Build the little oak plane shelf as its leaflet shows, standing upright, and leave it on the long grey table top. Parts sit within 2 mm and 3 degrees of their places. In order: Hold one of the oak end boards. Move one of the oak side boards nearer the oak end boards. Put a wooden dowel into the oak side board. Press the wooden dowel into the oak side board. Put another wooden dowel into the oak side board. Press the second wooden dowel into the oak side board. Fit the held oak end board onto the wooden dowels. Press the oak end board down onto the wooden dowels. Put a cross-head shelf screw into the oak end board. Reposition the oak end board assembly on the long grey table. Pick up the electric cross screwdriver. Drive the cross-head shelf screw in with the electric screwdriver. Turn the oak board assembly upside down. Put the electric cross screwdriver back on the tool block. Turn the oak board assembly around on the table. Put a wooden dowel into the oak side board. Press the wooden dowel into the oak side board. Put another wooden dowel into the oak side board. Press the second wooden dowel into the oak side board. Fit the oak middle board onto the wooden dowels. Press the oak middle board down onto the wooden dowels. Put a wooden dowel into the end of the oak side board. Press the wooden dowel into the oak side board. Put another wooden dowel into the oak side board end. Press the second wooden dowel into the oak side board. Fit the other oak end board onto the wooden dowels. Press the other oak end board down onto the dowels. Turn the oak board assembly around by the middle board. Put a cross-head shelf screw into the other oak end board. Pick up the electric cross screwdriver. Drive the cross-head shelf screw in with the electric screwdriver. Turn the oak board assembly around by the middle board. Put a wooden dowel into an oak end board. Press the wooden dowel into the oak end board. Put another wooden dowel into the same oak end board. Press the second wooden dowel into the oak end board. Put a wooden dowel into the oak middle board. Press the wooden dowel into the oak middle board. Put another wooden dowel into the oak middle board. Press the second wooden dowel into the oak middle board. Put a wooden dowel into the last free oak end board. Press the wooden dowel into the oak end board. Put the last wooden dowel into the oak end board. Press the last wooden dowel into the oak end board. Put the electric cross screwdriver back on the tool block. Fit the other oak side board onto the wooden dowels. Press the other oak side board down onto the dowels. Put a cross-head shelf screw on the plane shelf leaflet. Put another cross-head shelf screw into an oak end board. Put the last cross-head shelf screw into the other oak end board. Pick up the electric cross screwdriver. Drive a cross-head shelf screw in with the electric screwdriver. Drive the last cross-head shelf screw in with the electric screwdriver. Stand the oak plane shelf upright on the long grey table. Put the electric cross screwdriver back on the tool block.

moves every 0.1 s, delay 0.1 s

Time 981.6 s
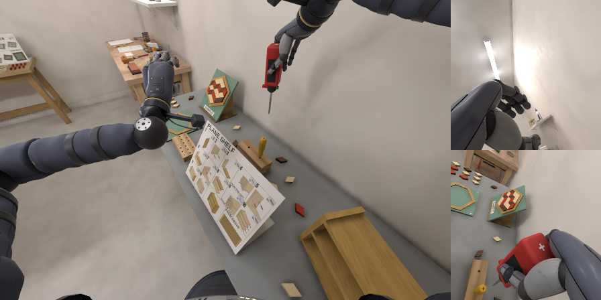C547 R539548375498600500481500598020t546533618i515571624m504565623r488561620l472568609e598510291 L463549370501534594500594466042t515481624i521425625m504425625r487425621l472423610e385563292 E500547

R494525515500482503500
R494525515500481503500e497524515
R494526515500481503500
R494526516501482503500
